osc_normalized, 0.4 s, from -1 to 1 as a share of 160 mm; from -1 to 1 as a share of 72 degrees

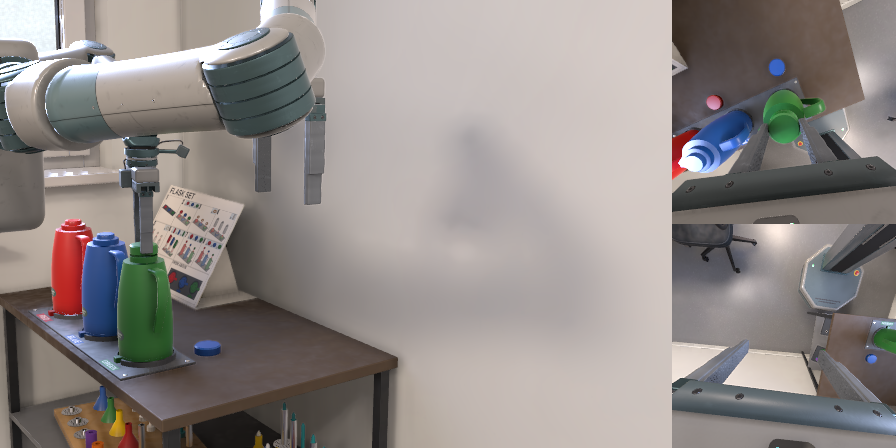R 398 -390 445, 0 0 -100, 0 100 0, 128. L 401 179 255, 0 0 -100, -21 -98 0, 56. Base. Camera -243 -1421 626, 57 80 -19, 82 -58 2

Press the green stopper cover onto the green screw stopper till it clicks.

[-0.003, 0.000, 0.001, 0.000, 0.000, 0.000, -1.00, -0.001, -0.003, -0.075, 0.000, 0.000, 0.000, 0.28, 0.000, 0.000, 0.000]
